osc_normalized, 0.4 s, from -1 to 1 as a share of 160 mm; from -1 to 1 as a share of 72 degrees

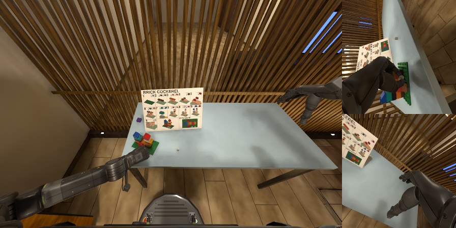R 393 -469 393, 0 0 -100, 100 0 0, 96, tips 15 -12 123, 21 106 124, 4 106 125, -13 107 122, -28 104 102. L 378 170 48, 61 21 -76, -33 94 -1, 1, tips 17 -35 124, 16 -60 125, 6 -44 66, -10 -41 58, -21 -40 53. Base. Head 0 46. Camera 77 -1 706, 69 0 -73, 0 -100 0

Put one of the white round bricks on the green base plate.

[0.003, 0.000, -0.001, 0.000, 0.000, 0.000, -1.00, 0.000, 0.000, 0.000, 0.000, 0.000, 0.000, 0.000, 0.000, 0.000, 0.000, 0.000, 0.000, 0.000, 0.000, 0.000, 0.030, 0.142, 0.191, -0.169, 0.340, 0.157, 1.00, -0.006, 0.033, 0.018, -0.004, -0.031, 0.018, 0.000, -0.007, -0.009, 0.000, -0.003, -0.007, -0.001, -0.003, -0.006, 0.000, 0.000, 0.000, 0.000, 0.000]
